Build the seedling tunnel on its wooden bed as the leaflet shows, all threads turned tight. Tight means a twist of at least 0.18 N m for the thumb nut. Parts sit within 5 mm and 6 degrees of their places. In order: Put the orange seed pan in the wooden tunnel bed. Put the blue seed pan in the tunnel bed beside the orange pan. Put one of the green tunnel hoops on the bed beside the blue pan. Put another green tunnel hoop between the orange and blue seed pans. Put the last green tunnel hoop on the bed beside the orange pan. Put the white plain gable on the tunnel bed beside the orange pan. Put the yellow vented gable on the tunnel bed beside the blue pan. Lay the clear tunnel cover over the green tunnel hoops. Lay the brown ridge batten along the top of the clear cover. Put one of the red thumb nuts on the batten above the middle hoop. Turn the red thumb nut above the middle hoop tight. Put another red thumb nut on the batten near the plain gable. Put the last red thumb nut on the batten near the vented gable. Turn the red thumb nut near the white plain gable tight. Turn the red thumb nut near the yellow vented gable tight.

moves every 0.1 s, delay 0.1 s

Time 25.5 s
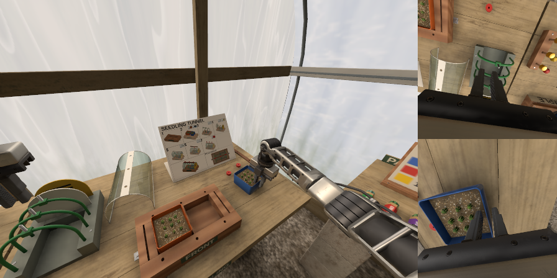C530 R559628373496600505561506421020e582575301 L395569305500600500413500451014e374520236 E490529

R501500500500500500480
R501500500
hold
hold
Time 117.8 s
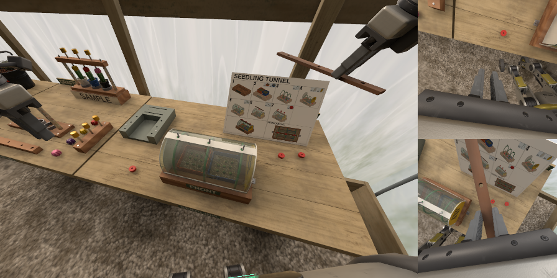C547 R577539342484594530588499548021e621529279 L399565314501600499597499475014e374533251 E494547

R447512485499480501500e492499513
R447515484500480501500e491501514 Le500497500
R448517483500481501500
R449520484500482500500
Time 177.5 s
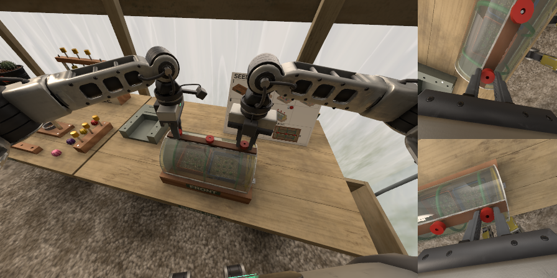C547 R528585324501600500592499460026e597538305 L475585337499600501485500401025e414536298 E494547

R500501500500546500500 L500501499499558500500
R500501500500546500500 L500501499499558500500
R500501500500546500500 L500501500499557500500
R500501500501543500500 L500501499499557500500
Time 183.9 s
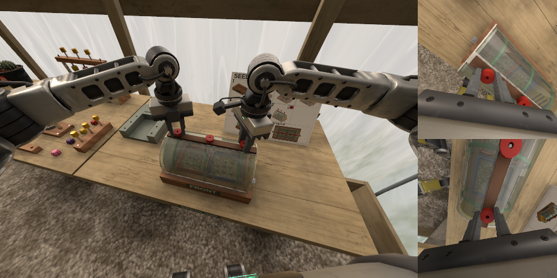C547 R528585324500600500485500599025e597536305 L475585337499600500599501514025e415538298 E494547

R500501499500556500500 L500500500500557500500
R500501499500557500500 L500500500500557500500
R500501499500557500500 L500500500500557500500
R500501500500556500500 L500500500500556500500
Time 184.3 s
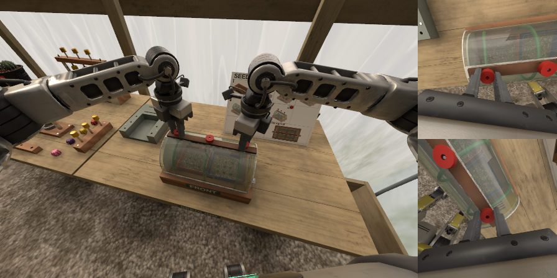C547 R528585324500600500564500577025e597537304 L475585337500600500576501434025e414537298 E494547

R500501500500556500500e500498500 L500500500500556500500
R500501499500556499500 L500500500500557500500
R500501499500556499500 L500500500500557500500
R500501499500557500500 L500500499500557501500
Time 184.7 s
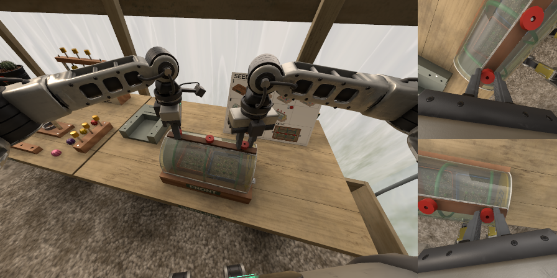C547 R528585324500600500600500504025e597537304 L475585337500600500501500400025e414536298 E494547

R500501499500557500500 L500500499500557501500
R500501499500556499500 L500501500499557500500
R500501500500556499500 L500501500499556500500
R500501500500557500500e500499500 L500501499500556501500
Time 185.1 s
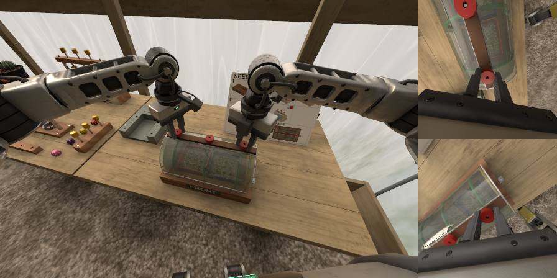C547 R528585324500600500569500428025e597538304 L475585337500600500426500433025e414536298 E494547

R500501499500553500500 L500500499500557501500
R500501499500533500500 L500501499500557500500
L500501500500557500500
L500501500500557501500
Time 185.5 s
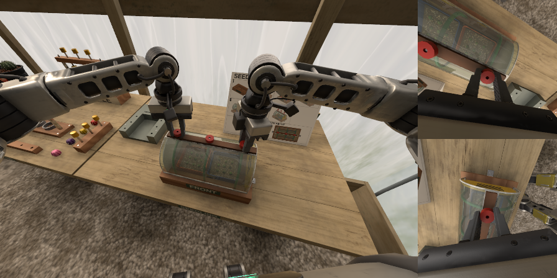C547 R528585324500600500515500401025e597538304 L475585337500600501401500511025e414535298 E494547

L500501500500553501500
L499501500500533500500
hold
hold
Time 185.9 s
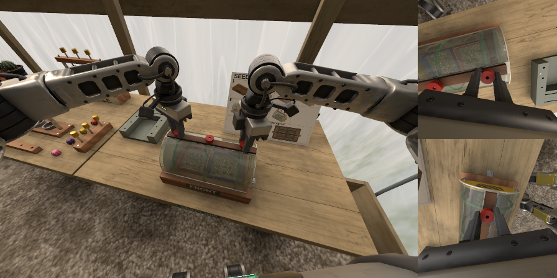C547 R528585324500600500515500401025e597538304 L475585337500600500425500566025e414534298 E494547

L500501499500500501500
hold
hold
R500501500500500500511 L499501500500500500511
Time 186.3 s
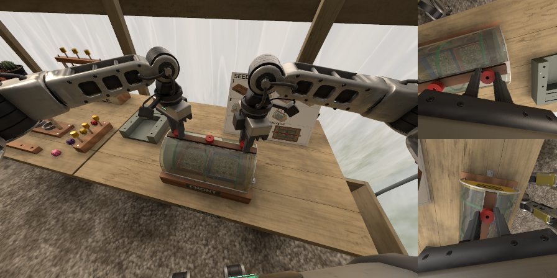C547 R528585324500600500515500401025e597538304 L475585337500600500426500567025e414534298 E494547

hold
hold
hold
L500499500500495500500
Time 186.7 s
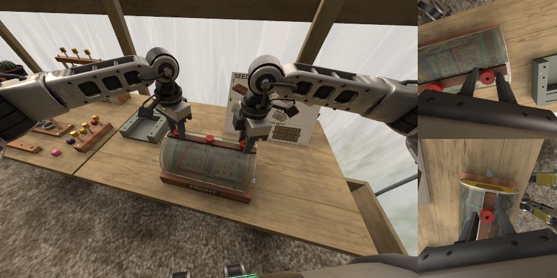C547 R528585324500600500515500401036e597538304 L475586337500600500426500567036e414535298 E494547

L500499500500476500500
L500500500500456500500
L500500500500446500500
R500500500500496500500 L500500500500444500500
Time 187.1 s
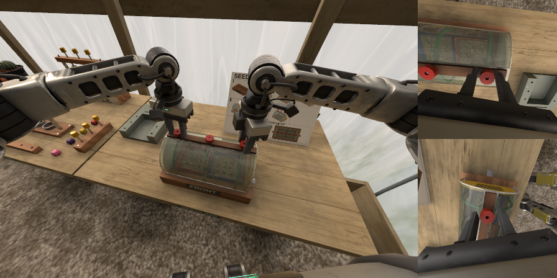C547 R528585324500600500515500401036e597538304 L475585337499600500404499528036e414535298 E494547

R500500500500477500500 L501500500500443500500
R500500500500455500500 L501500500501443500500
R500500500500445500500 L500500500501444500500
R500500500500444500500 L500500500500444499500
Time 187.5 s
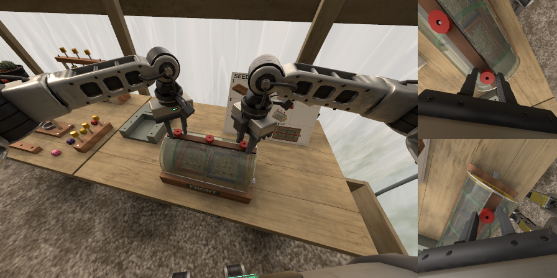C547 R528585324500600500556500417036e597538304 L475585337499600500415499447036e414535299 E494547

R500500500500444500500 L500500500500443499500
R500500500500444500500 L500500500500443500500
R500500500500443500500e498496501 L500500500500444500500
R500500500500443500500 L500500500501444500500
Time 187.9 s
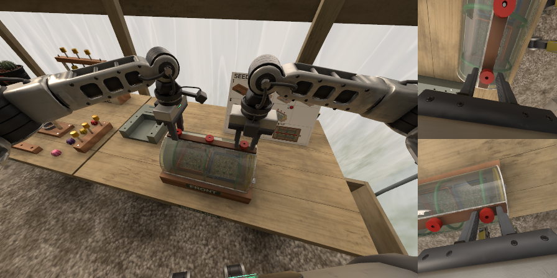C547 R528585324500600500600500498036e597537304 L475585337500600500494500400036e414537298 E494547

R500500500500444500500 L499501500501443500500
R500500500500444500500 L500501500500443500500
R500500500500443500500 L500500500500444499500
R500500500500443500500 L500499500500444499500
